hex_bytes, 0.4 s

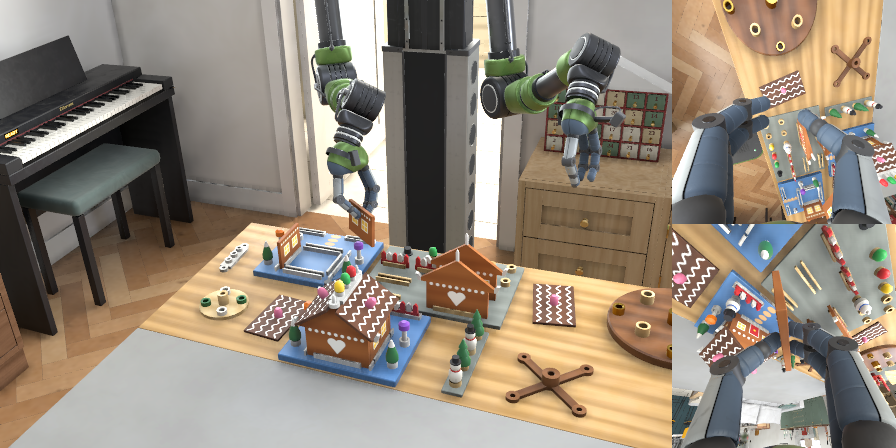R 4 747 1430, 19 94 -29, 88 -3 48, 3, tips 0 -9 145, 12 10 146, -12 11 146. L 441 657 1351, 5 98 -20, -65 -12 -75, 30, tips 0 24 145, 12 -23 146, -12 -24 147. Base. Camera 951, -3 48 88, 100 7 0

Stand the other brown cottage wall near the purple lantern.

A397837709157D8B52FFF800800800800800800800800800800800800800800800C24800800800800800800800800800800800800
